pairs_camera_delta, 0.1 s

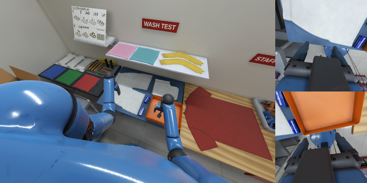R 195 179 767, 1 57 82, 92 31 -23, 94. L -219 7 894, 2 57 82, 92 31 -24, 82. Base. Head 23 54. Camera 1703, 0 -59 -80

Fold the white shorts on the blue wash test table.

R: position x=+9 y=+4 z=+7 rotation rx=+5.5 ry=+1.6 rz=-1.2 grip=-21 | L: position x=+12 y=+9 z=+3 rotation rx=+5.5 ry=+1.6 rz=-1.2 grip=-9
